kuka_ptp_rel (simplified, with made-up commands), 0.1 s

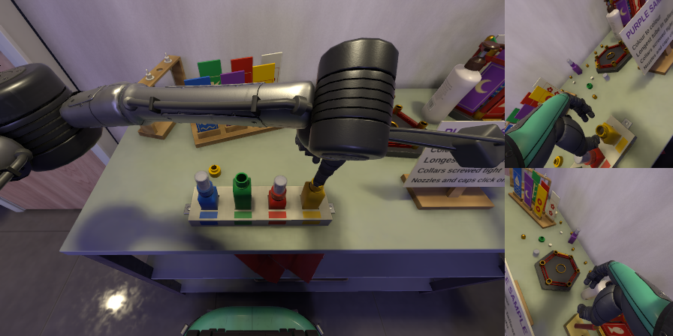R joints 80 65 -22 64 82 -98 -37, 539 -526 1050, -1 1 -100, 87 49 0, 38, tips 15 20 124, 23 73 125, 6 73 125, -10 40 66, -21 39 60. L joints 96 11 -79 119 52 -98 82, 386 -118 939, 0 -1 -100, -95 32 -1, 32, tips 15 -23 125, 24 -70 126, 6 -70 125, -10 -41 62, -21 -40 56. Torso joints 181. Base. Head 0 40. Camera 171 -1 1218, 61 0 -79, 0 -100 0

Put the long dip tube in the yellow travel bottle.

R: GRIP(38.2)
L: PTP_REL {A1 0.44, A2 2.46, A3 1.86, A4 -0.29, A5 0.98, A6 0.05, A7 -1.49}
L: GRIP(32.7)
L: SET_ring({ring_x 0.1, ring_y -0.1, ring_z 1.3})
L: SET_little({little_x -0.2, little_y 0.1, little_z 1.0})
